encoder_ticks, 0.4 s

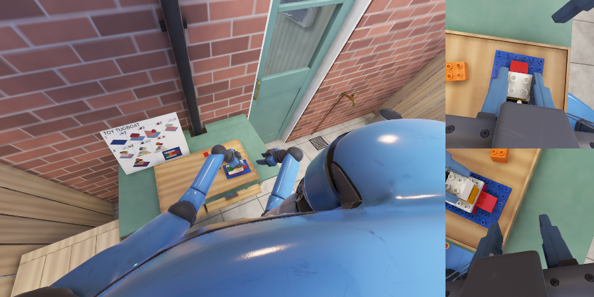R joints 48 -5 105 34 -92 -74, 409 -396 124, 50 29 -82, 50 -87 0, 50. L joints -44 27 59 30 -64 -56, 441 -278 110, -3 -60 -80, -100 5 0, 30. Torso joints 845. Base. Camera 95 -26 897, 50 -20 -84, -37 -93 0
2596,1995,3245,2437,1002,1201,50,1543,2359,2724,2390,1320,1407,30,845,0,0,2048

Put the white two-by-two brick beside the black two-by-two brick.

2596,1996,3245,2437,1002,1202,50,1545,2356,2725,2393,1318,1399,0,845,0,0,2048
